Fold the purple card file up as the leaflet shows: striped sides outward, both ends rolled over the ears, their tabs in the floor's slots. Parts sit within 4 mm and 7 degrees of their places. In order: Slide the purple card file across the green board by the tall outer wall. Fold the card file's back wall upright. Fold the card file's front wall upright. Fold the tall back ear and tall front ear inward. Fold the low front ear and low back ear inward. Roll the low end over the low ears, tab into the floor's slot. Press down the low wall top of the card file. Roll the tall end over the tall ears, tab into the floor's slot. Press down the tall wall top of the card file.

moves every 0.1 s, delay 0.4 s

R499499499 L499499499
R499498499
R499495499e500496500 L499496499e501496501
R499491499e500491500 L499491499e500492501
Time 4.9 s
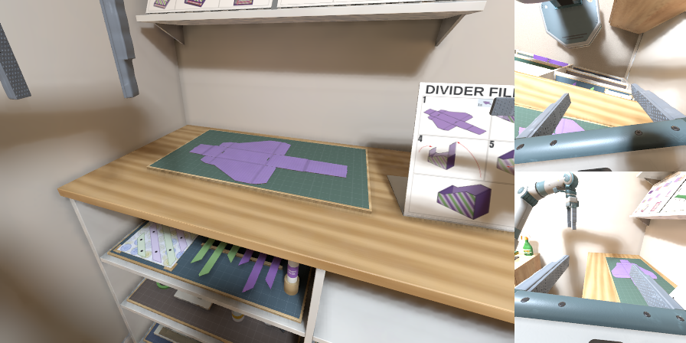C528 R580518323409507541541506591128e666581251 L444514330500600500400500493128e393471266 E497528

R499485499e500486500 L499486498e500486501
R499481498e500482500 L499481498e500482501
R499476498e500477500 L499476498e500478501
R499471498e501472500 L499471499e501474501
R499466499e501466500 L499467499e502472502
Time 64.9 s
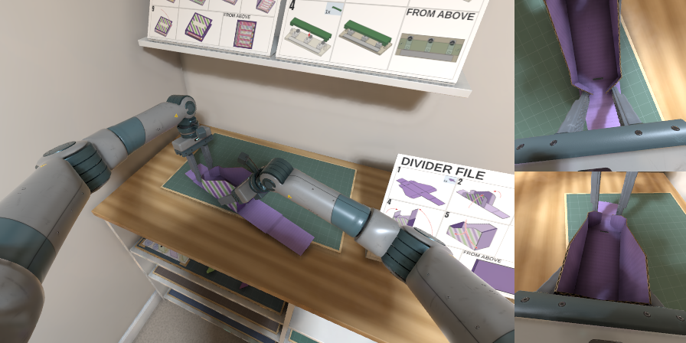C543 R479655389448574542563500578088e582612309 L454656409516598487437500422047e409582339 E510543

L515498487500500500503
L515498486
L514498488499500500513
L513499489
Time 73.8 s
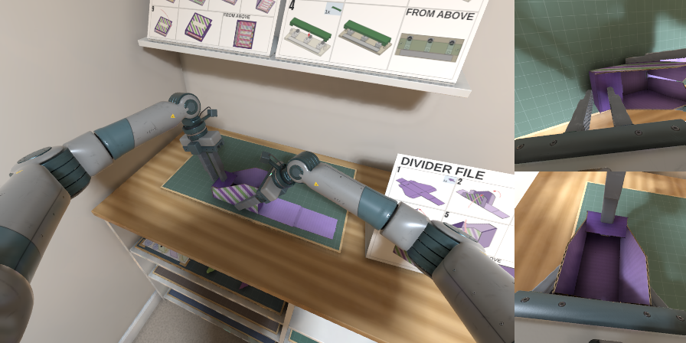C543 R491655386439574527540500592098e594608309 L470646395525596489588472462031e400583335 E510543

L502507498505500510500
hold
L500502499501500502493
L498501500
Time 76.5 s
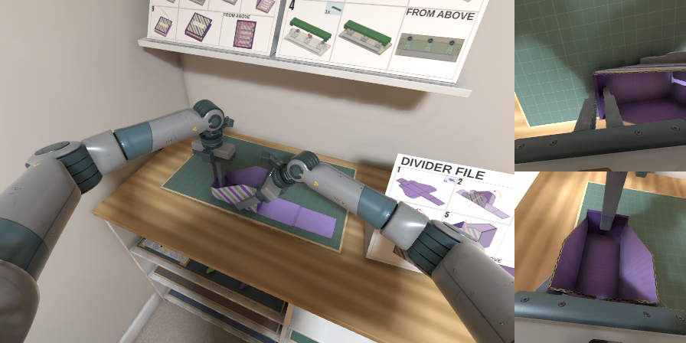C543 R491656386439575526540500592092e594607309 L468652396500600500592500460014e405581338 E510543

hold
hold
hold
L503500498501500501510
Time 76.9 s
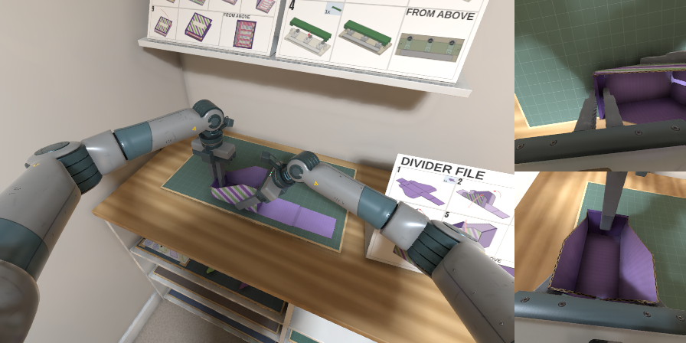C543 R491656386439575526540500592092e594607309 L468652396501600500592499460014e405581338 E510543

L505502497501500501514
L506505496
L505508497
L503508498
L501508499500500500495
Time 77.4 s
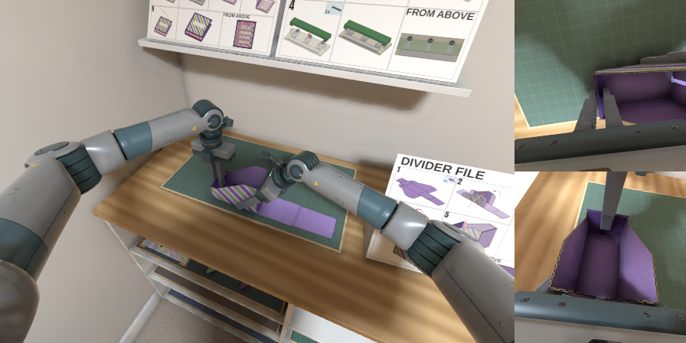C543 R491656386439575526540500592092e594607309 L468652396501600500592499460023e405581338 E510543

L499505499
L498502500500500500490
L497500500
L497500500
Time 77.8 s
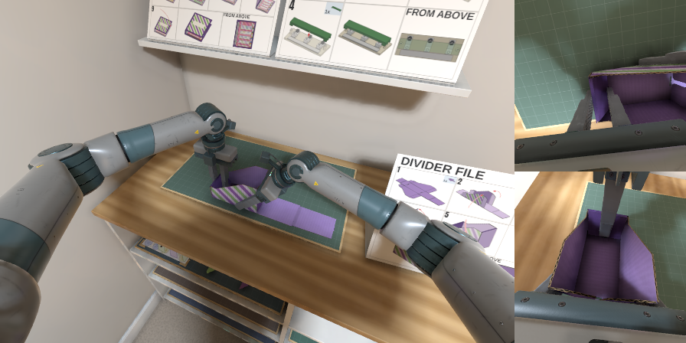C543 R491656386439575526540500592092e594607309 L470654395500600500592500460028e406583338 E510543

L497500500
hold
hold
hold
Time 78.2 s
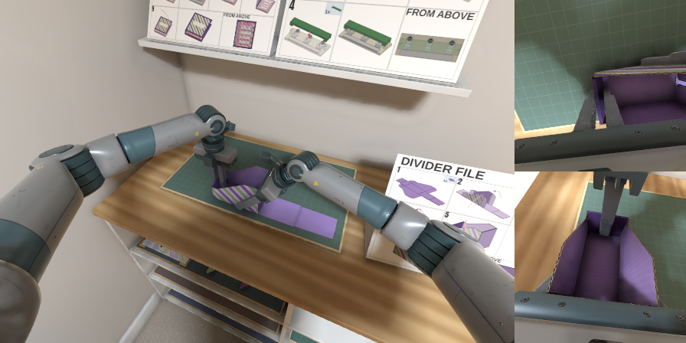C543 R491656386439575526540500592092e594607309 L469655395500600500592500460014e406583338 E510543

L499500500500500501497
L499500500500500501496
L499500500500500501508
L500500499500500501497
